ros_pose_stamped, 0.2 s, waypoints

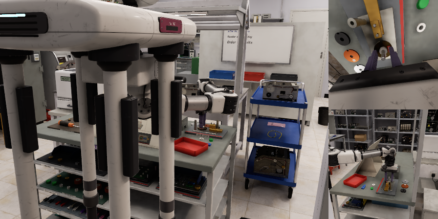R 809 -71 47, 0 0 -100, -100 2 0, 33. Base. Camera -631 -473 514, 89 39 -25, 41 -91 1
pose: {position: {x: 0.8087, y: -0.0711, z: 0.0472}, orientation: {x: 0.701, y: -0.713, z: 0.001, w: 0.002}}
gripper: {position: 0.0332}
base: {forward: 0.0000, left: 0.0000, turn_left: 0.000}

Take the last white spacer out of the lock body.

pose: {position: {x: 0.8087, y: -0.0711, z: 0.0432}, orientation: {x: 0.699, y: -0.715, z: 0.002, w: 0.002}}
base: {forward: -0.0001, left: 0.0004, turn_left: 0.000}
